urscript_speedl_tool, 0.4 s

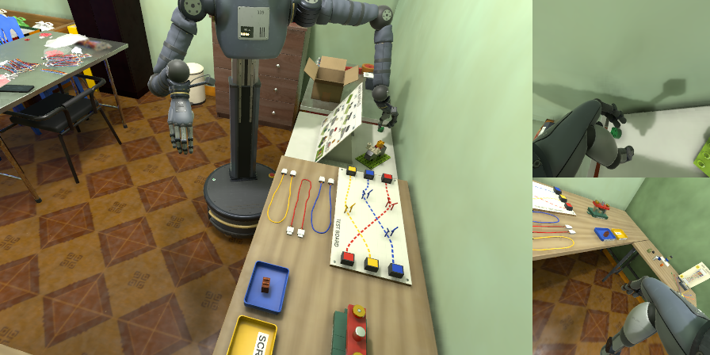R -225 584 822, 0 100 0, 18 0 -98, 96, tips 15 -12 123, 21 106 124, 4 106 125, -13 107 122, -28 104 102. L 661 759 1287, -2 99 12, -95 2 -32, 41, tips 15 -19 124, 24 -75 125, 6 -75 125, -10 -41 66, -21 -39 60. Base. Camera 845, 4 67 74, 100 -7 0

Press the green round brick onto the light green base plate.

speedl(in_tool([0.000, 0.000, 0.000, 0.00, 0.00, 0.00]), a=5) # right
rq_move(0) # right
set_thumb([0.000, 0.000, 0.000]) # right
set_index([0.000, 0.000, 0.000]) # right
set_middle([0.000, 0.000, 0.000]) # right
set_ring([0.000, 0.000, 0.000]) # right
set_little([0.000, 0.000, 0.000]) # right
speedl(in_tool([-0.130, -0.109, 0.054, 0.00, -0.04, 0.25]), a=5) # left
rq_move(147) # left
set_thumb([0.000, 0.000, 0.000]) # left
set_index([0.000, 0.000, 0.000]) # left
set_middle([0.000, 0.000, 0.000]) # left
set_ring([0.000, 0.000, 0.000]) # left
set_little([0.000, 0.000, 0.000]) # left
set_base([0.000, 0.000, 0.000])
